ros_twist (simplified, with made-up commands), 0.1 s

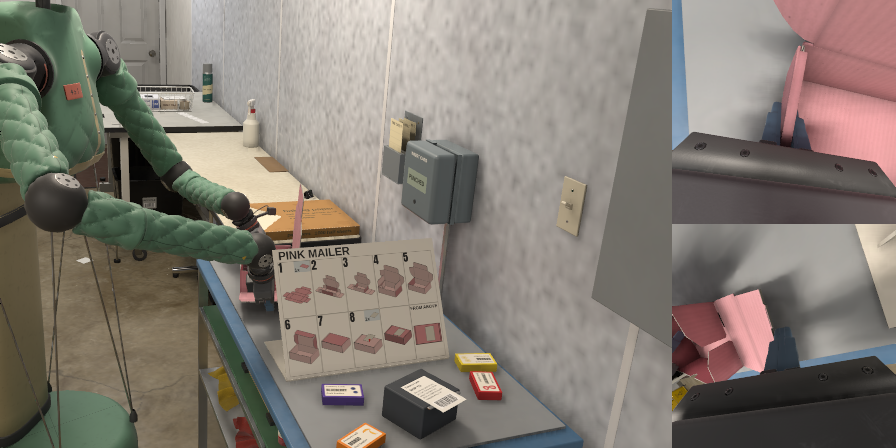R 762 -208 58, 6 44 -90, 21 -88 -42, 0. L 682 157 33, 56 8 -82, 24 -97 7, 9. Base. Camera 1149 -1908 893, -12 94 -33, 99 15 6

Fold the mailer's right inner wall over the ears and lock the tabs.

right_twist: {linear: {x: -0.004, y: 0.098, z: 0.136}, angular: {x: 0.30, y: -0.22, z: -0.15}}
right_gripper: {position: 0.000}
left_twist: {linear: {x: 0.002, y: -0.010, z: -0.003}, angular: {x: 0.39, y: 0.08, z: 0.01}}
left_gripper: {position: 0.001}
cmd_vel: {linear: {x: 0.000, y: 0.000}, angular: {z: 0.00}}
